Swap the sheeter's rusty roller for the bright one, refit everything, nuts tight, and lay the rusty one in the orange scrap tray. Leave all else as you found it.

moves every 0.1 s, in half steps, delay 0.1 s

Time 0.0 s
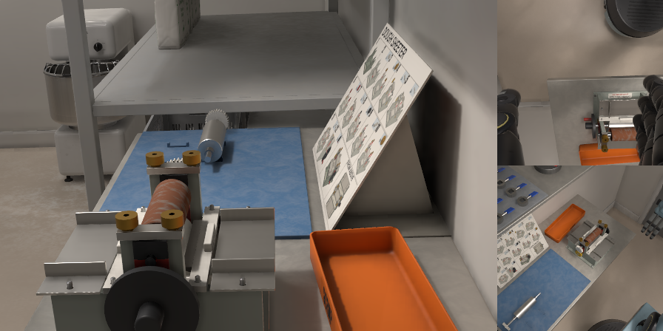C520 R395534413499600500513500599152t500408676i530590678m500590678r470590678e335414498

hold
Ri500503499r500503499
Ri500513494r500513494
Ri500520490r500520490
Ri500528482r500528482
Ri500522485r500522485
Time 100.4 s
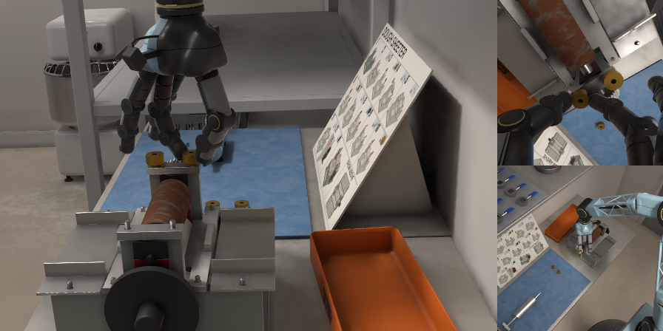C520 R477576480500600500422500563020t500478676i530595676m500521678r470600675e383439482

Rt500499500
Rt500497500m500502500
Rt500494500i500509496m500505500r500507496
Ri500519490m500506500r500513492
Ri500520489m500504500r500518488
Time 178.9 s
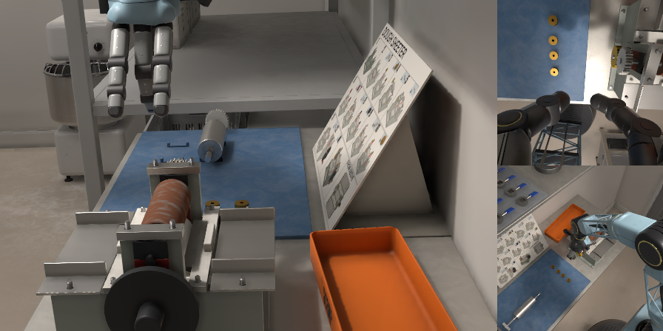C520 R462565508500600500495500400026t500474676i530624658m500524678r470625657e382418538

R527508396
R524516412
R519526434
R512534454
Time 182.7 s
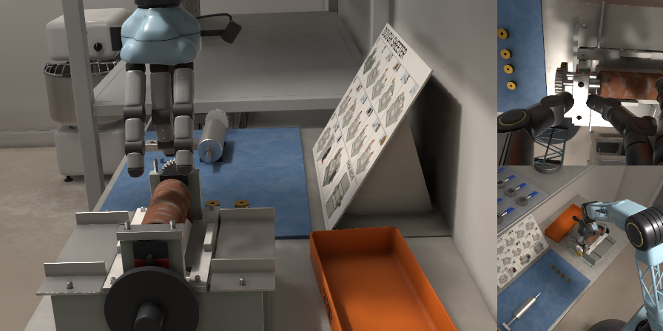C520 R469571482500600500495500400014t500480675i530602673m500518677r470599675e395427526

R488464600i500496502
R484480618
R484498623i500496502r500498501
R482512622
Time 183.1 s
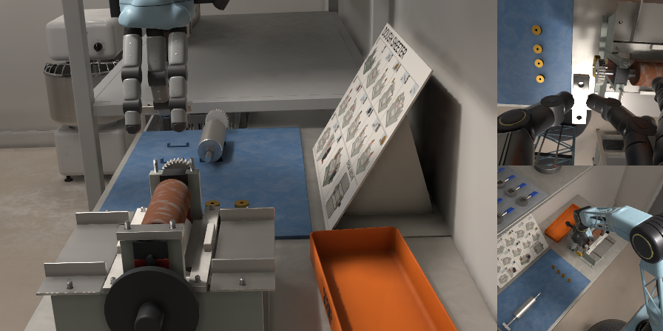C520 R467565503500600499495499400014t500480675i530599675m500518677r470598675e386420536

R484540611
R488568597
R492596573i500498501r500499500
R493612552
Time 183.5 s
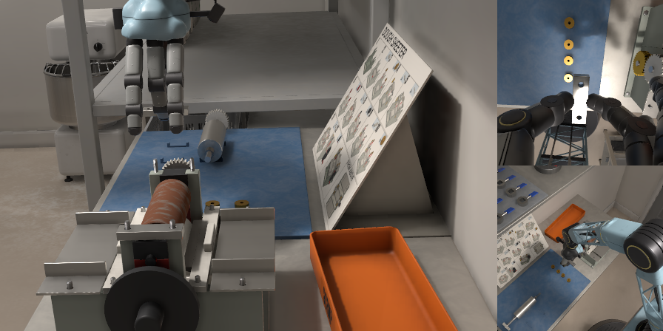C520 R463575525500600499495499400014t500480675i530597676m500518677r470596676e386420545

R495618529
R498616514
R500604503502498499500
R499588498e557550475
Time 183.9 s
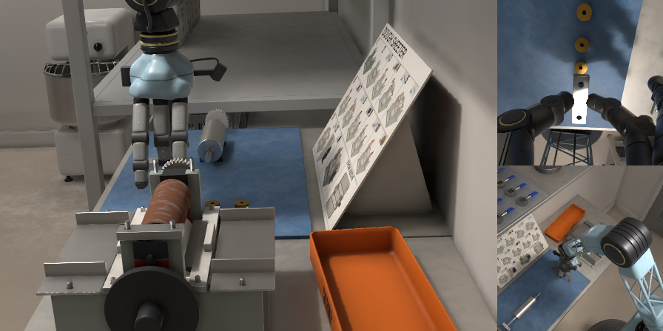C520 R462600531499600499496499400014t500480675i530595676m500518677r470595676e402430547

R499568498
R500550497
R500530500
R500516500t500509497m500485494
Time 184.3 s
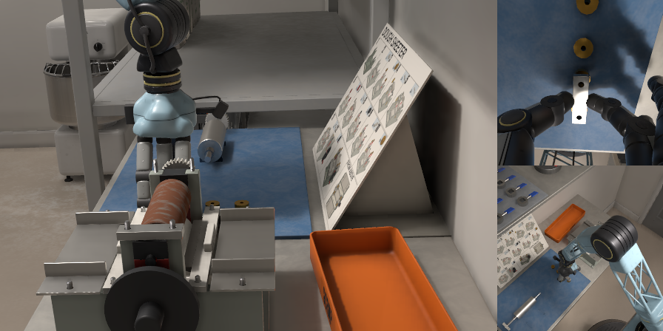C520 R462613531500600500496500400014t500480675i530595676m500518677r470595676e412440543

R500506500t500503499m500495498
Rt500499500m500501500
hold
Rt500499500
Rt500499500m500501500
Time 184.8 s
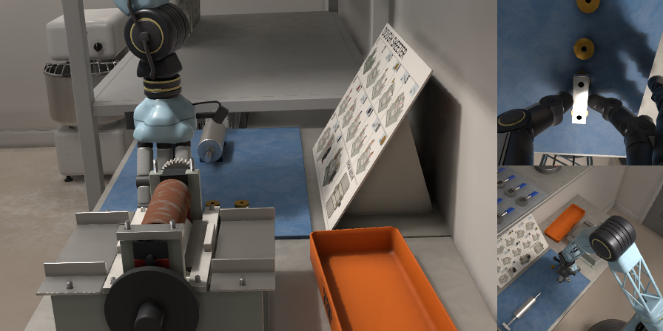C520 R462615531500600500496500400018t500478675i530595676m500519678r470595676e414441543

Rt500497500m500503500
Rt500494500i500510495m500506500r500510495
Rt500494500i500517491r500519490
Rt500496500i500517490r500523486
Ri500514491
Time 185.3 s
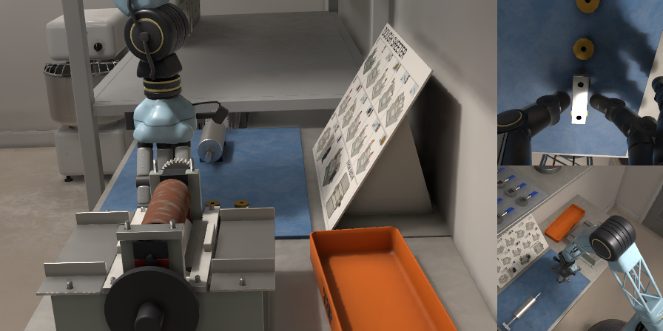C520 R462615531500600500496500400027t500474675i530603673m500524678r470604672e414441543

Rr500511491
Ri500508494r500509492
Ri500505496
Ri500505496r500505496
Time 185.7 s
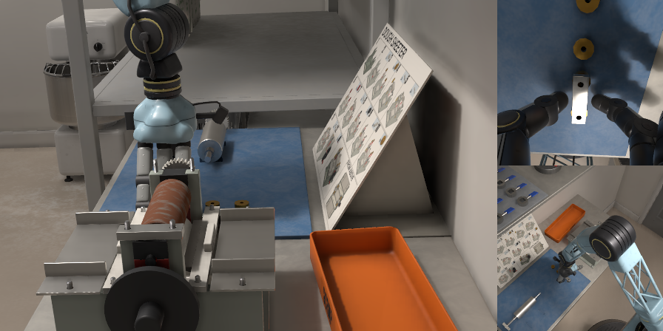C520 R462615531500600500496500400030t500472675i530615665m500525678r470620662e414441543

R499498498i500505495r500505496
R499488498i500506494
R500476500t500501500m500499500r500501499
R500458500500490500500m500498500
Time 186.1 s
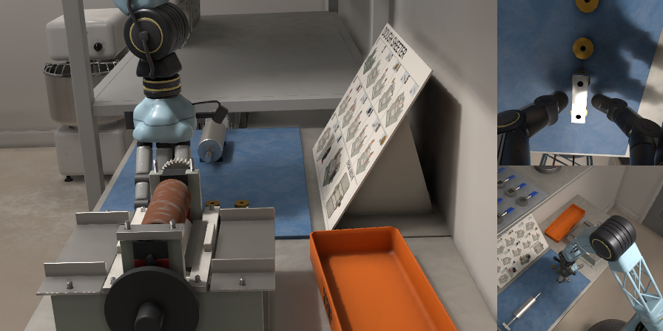C520 R462614531500600500496500400030t500472675i530619662m500525678r470624657e413440543

R500442500500476500500t500505499i500504497m500491498r500499501
R499424498500458500500t500501500i500506495m500499500r500501498
R500408497500444500500t500504499i500504496m500493498r500500499
R501392492500430500500t500499501i500503497m500503501r500503497
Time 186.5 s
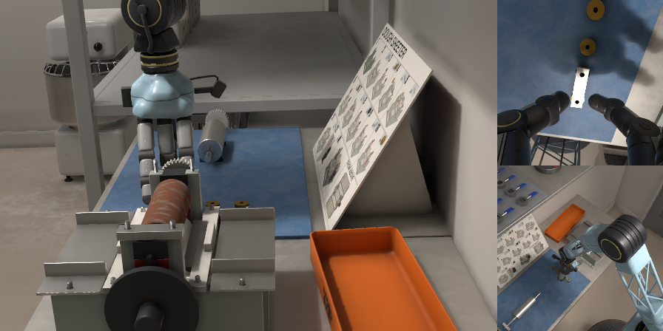C520 R462602531500600500513500401022t500475675i530621660m500520677r470623659e405433542

R501384482498422501500m500503501
R501384463498420501500t500499501r500505496
R503392446501420502500r500505496
R502416426501424502500
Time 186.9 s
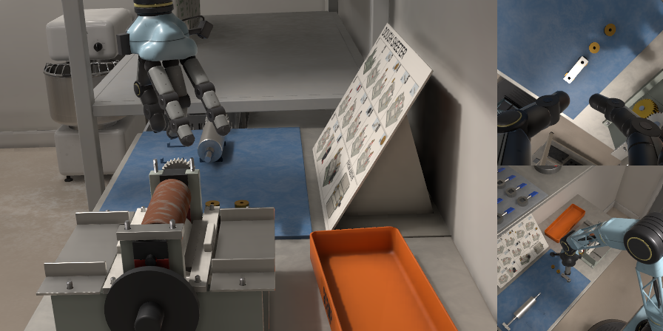C520 R463579527501600499562499422025t500474676i530624657m500523678r470622660e388421536

R504440409501428502500r500501499
R505466401498430501500r500501499
R504484394498430501500
R505496391500430500500
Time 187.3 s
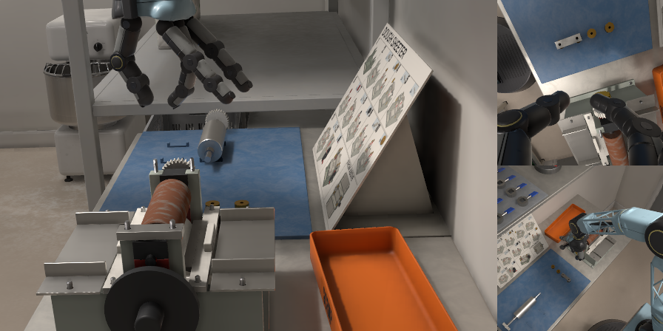C520 R464565510501600500594499466026t500474676i530624657m500523678r470623658e379418526

R505500391500430500500
R506500390500430500500e500520426
R504500389498428501500e497524423
R504500387499428498500
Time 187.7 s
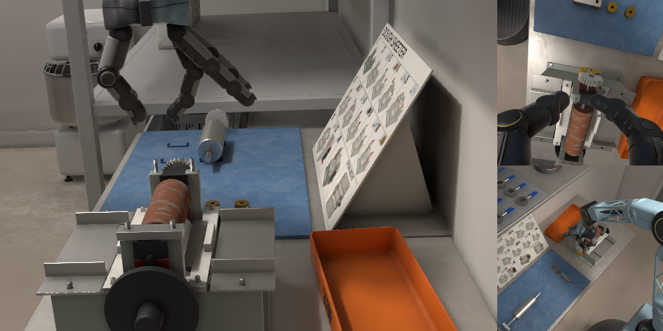C520 R465565487500600501599500517026t500474676i530624657m500523678r470623658e379422512

R504500387499428498500
R504500387499428498500
R504500384499426498500
R506502383499424498500
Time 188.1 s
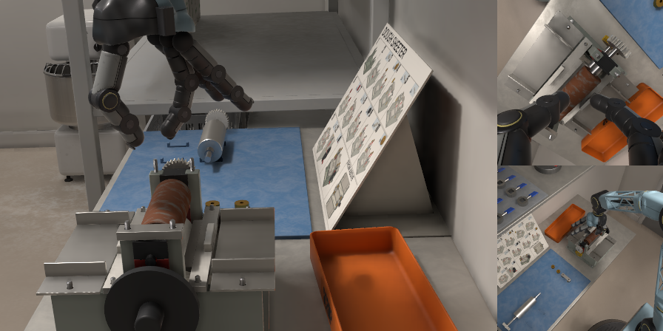C520 R466565463500600501576500565026t500474676i530624657m500524678r470623658e378428496

R505504388497426500500
R504510397497432500500
R502520416499442498500
R501532438499454498500
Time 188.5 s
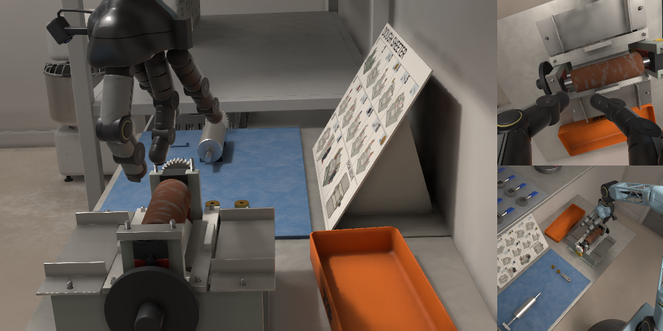C520 R468566440500600500532500595026t500474676i530624657m500524678r470623658e377437479

R501534463499466498500
R502530486497480500500
R500518497497492500500
R501510502
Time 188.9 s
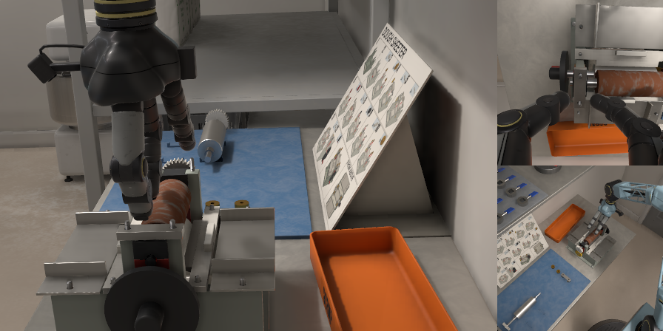C520 R468572430500600500505500600026t500474676i530624657m500524678r470623658e377444471

hold
R500500500500500500500
hold
R500504500
R500514500
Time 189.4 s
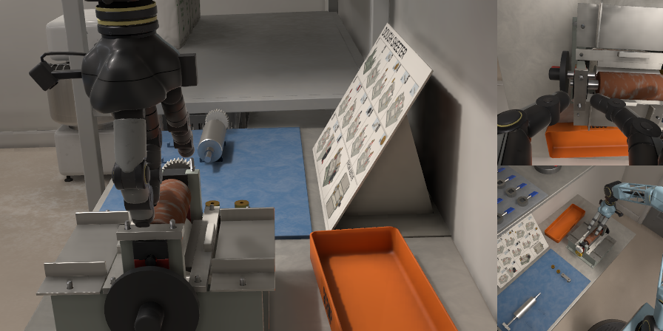C520 R468573430500600500504500600026t500474676i530624657m500524678r470623658e377444471

R500526500
R500534500
R500530500
R500520500
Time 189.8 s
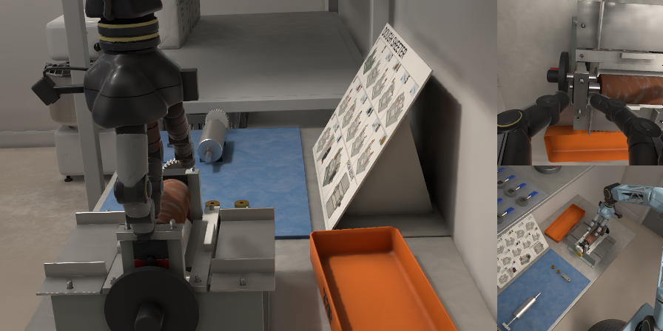C520 R468578430500600500505500600026t500474676i530624657m500524678r470623658e379446469

R500510500
hold
hold
Rt500502500m500498500
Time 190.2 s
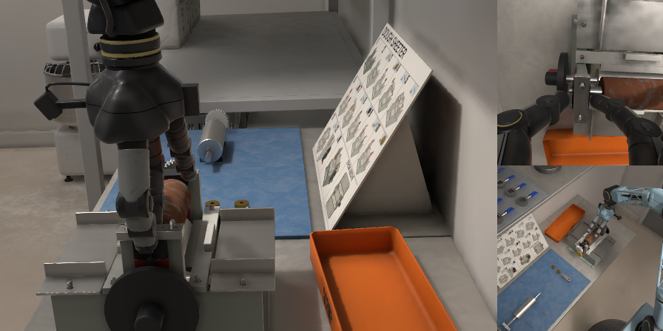C520 R468581430500600500505500600026t500474676i530624657m500524678r470623658e380447469

Rt500505500m500495500
hold
Rt500505500m500495500
Rt500505500m500501500
Rt500501500m500499500
Rt500505498i500497503m500490497r500499500
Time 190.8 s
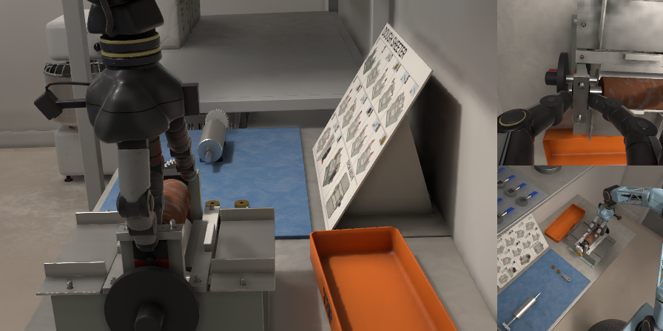C520 R468581430500600500505500600018t500479676i530624657m500520678r470623658e380447469

Rt500510496i500493506m500481493r500496504
Rt500513494m500477490r500492506
Ri500492506m500479491r500492506
Rt500514495i500492506m500478491r500492506
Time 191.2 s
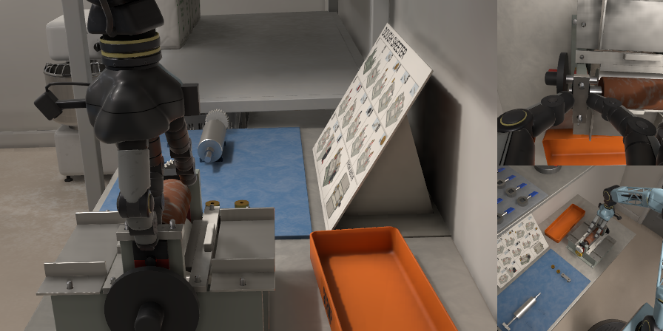C520 R468581430500600500505500600014t500480675i530618662m500518678r470616664e380447469

Ri500492506r500492505
Ri500492505r500492505
R498496501i500492505r500493504
R498488501i500492505r500492504
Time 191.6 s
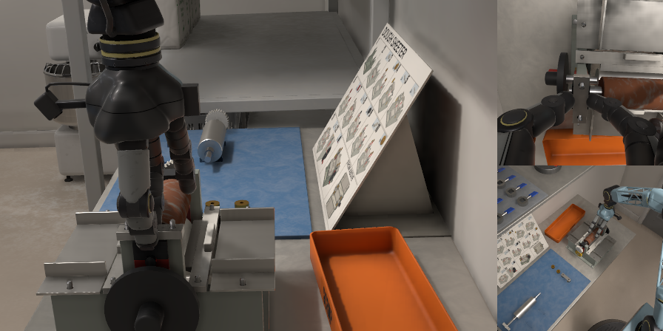C520 R468581430500600500505500600014t500481675i530609669m500518678r470607670e380447469

R500474503500502500500i500492505r500493504
R501456504500510500500i500493504r500493503
R503444513500520500500r500494503
R509442539500538500500
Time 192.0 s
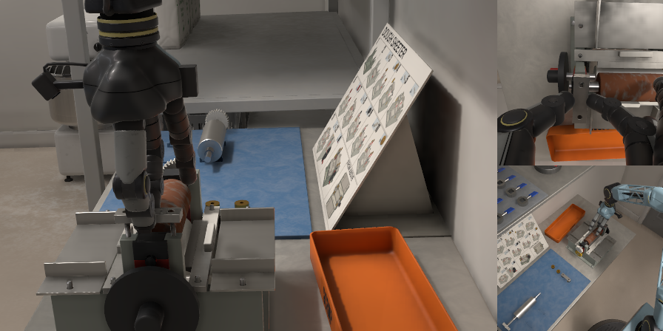C520 R468575431500600500509500600014t500481676i530600674m500518678r470599675e378445471

R512450570500554500500
R518464596501566502500i500498501r500498501
R521478609501572502500
R523490615501574502500
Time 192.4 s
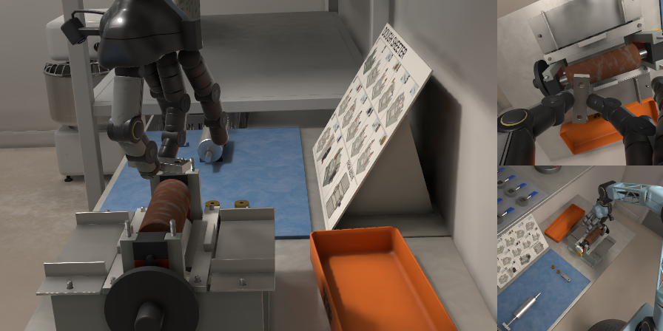C520 R471565447500600500549500587014t500481676i530598675m500518678r470595676e379436483

R523496618501574502500
R521498616503574500500
R521498616502574499500e518478567
R520498615500574500500e519482565
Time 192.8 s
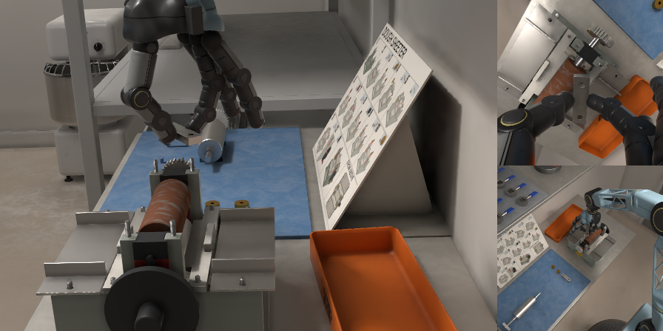C520 R475565471500600500587500549014t500481676i530597676m500518678r470595676e384430499

R520498612501572502500e520486566
R522500611501570502500
R522500611503570500500
R520502612503570500500
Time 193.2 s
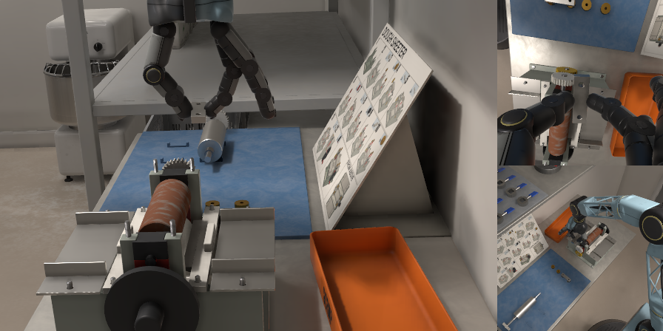C520 R479565494500600500600500498014t500481676i530597676m500518678r470595676e388426513

R519510610501570502500
R518524606500570500500
R518548596500572500500
R515572583501574502500
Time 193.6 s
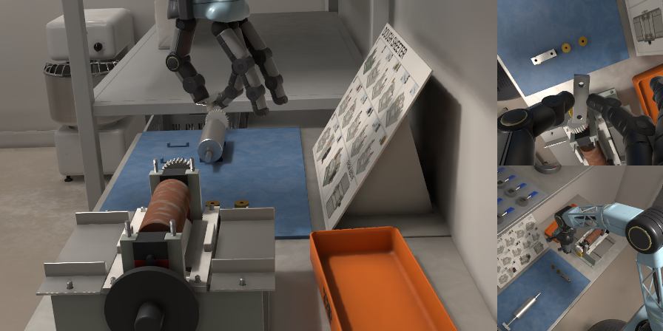C520 R483568517500600500586500449014t500481676i530597676m500518678r470595676e393426528

R512596562501576502500
R508610542500578500500
R503614523500576497500
R502612512500572497500
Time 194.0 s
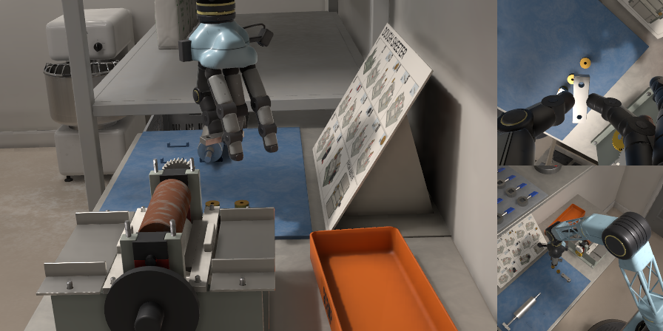C520 R485589529499600500545501411014t500481676i530597676m500518678r470595676e405434538

R501600504500564500500
R500584500500554500500
R499564498499538498500
R499548498500524497500
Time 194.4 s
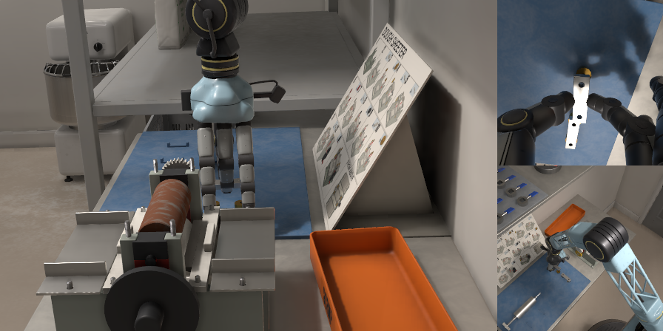C520 R485609530499600500503500400014t500481676i530597676m500518678r470595676e418445544

R500528500500512497500
R500516500500506500500t500509497m500484494
Rt500503499m500495498
Rt500499500m500501500
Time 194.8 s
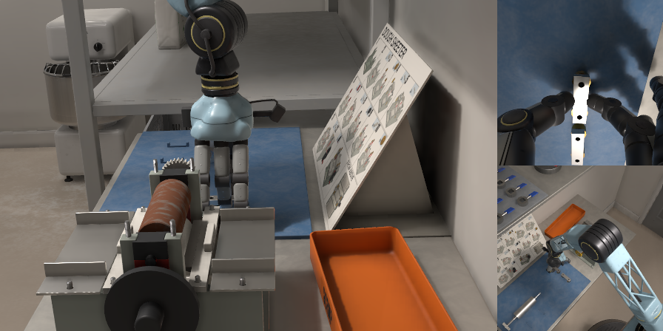C520 R485615530500600500494500400014t500480676i530597676m500518678r470595676e422450546

hold
Rt500499500m500501500
Rt500499500
Rt500497500m500503500
Rt500493500i500510494m500506500r500511494
Ri500516490r500517491
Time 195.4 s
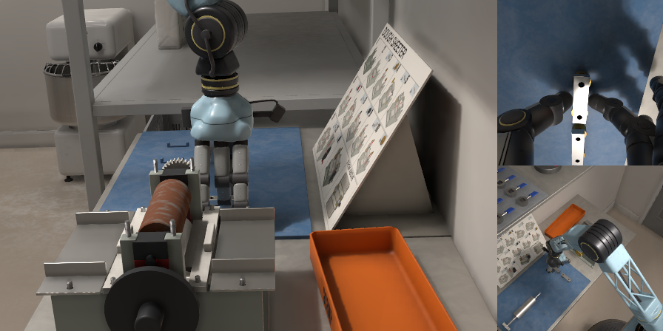C520 R485615530500600500494500400019t500478676i530597676m500521678r470595676e422450546

Ri500520487m500503500r500520488
Rt500498500i500516489r500516489
Ri500512491r500514490
Ri500508494r500510492
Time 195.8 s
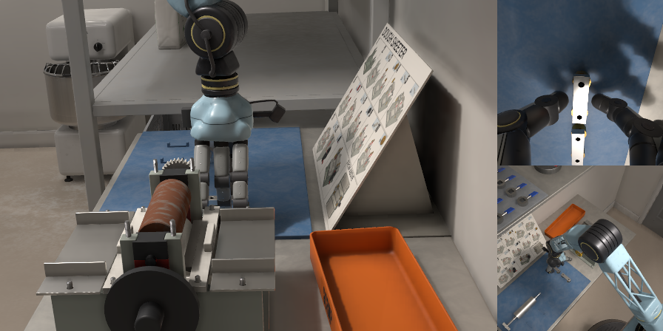C520 R485615530500600500494500400030t500472676i530616664m500526678r470614666e422450546

Ri500505496
Rr500503497
hold
hold
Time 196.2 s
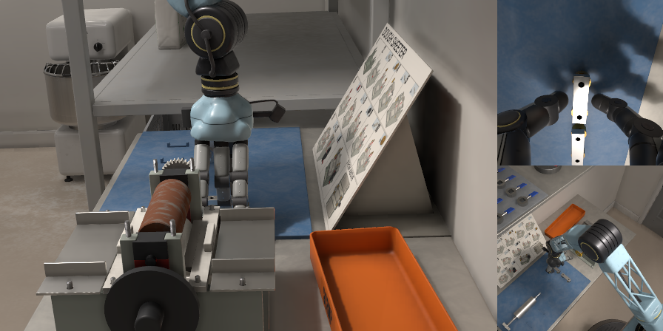C520 R485615530500600500494500400030t500472676i530624658m500526678r470624657e422450546

R500490500
R500476500500498500500t500499500m500501500
R500456500499492498500t500495500m500505500
R500440500500484500500t500492500m500508500
R499424498500470500500t500490500m500510500
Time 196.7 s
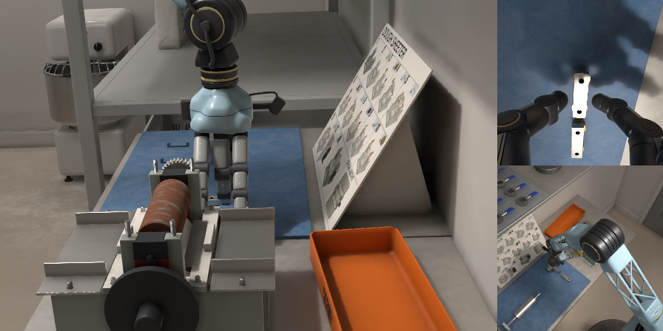C520 R485610530500600500496500400032t500471676i530624658m500527678r470624657e419447546

R499408496500460500500
R498392491500450500500e437442473
R496382483500446500500e432442467
R494384464500444500500e433446461
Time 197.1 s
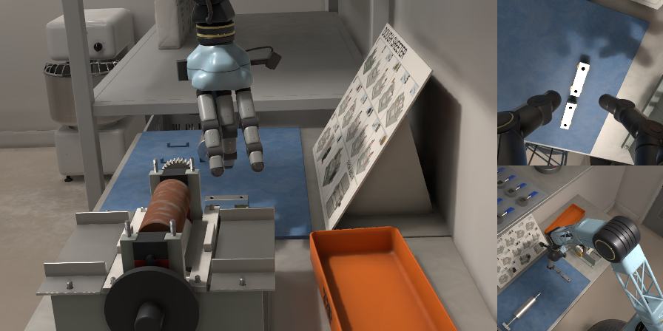C520 R485591529501600500524500403050t500462676i530624658m500536678r470624657e408436543

R489392445498444501500
R485414420500442503500
R481438400500442503500
R480468385501444502500
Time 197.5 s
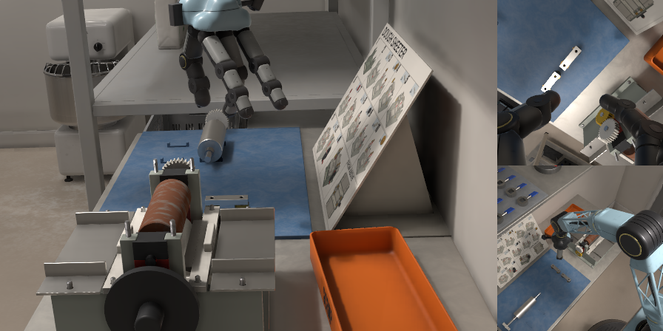C520 R483569518501600500561499421052t500461676i530624658m500537678r470624657e395426534

R479486381500444500500
R478498377500444500500
R478500377500444500500
R477500375500444500500
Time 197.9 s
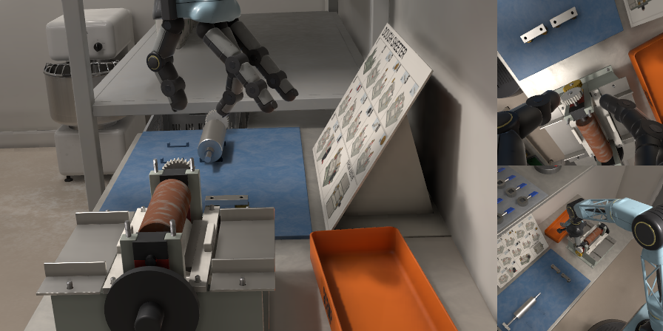C520 R479564494500600500588500453052t500461676i530624658m500537678r470624657e390425520

R477500375497444500500
R476500378499444498500
R476500378499444498500
R475500376500444500500
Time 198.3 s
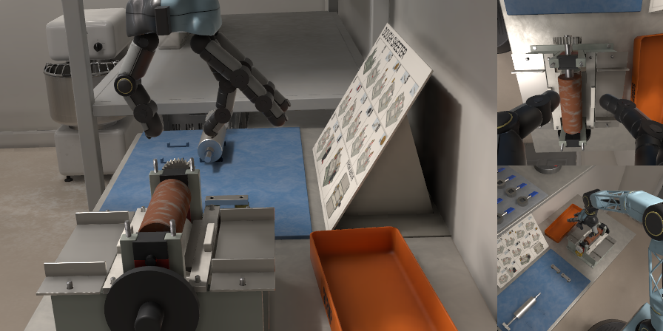C520 R475564468500600500600500493052t500461676i530624658m500537678r470624657e387428505

R478500379498444501500
R480506388497448500500
R482514401499454498500
R487524426499464498500e489532442
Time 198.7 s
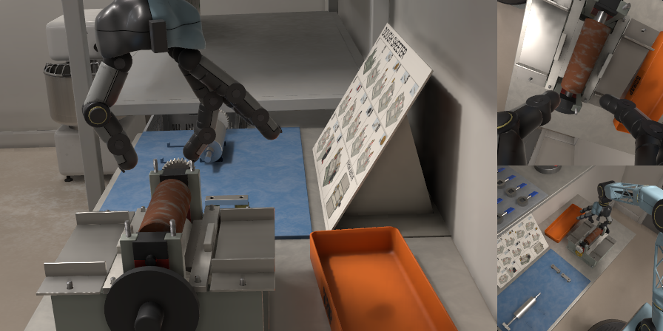C520 R470565443500600500594500533052t500461676i530624658m500537678r470624657e384434490

R490532446497472500500
R494532474497480500500
R498526491500488500500
R500514500
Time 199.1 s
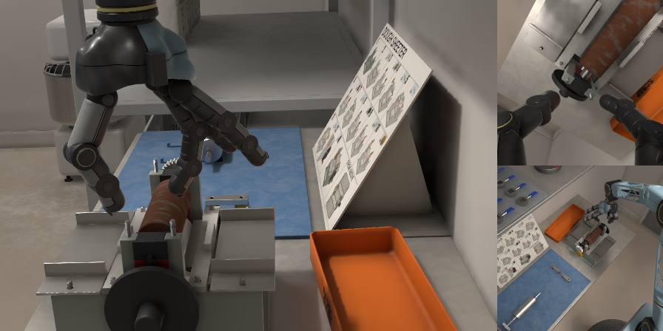C520 R468571431500600500584500554052t500461676i530624658m500537678r470624657e383440481

R500506500
hold
hold
R500508500
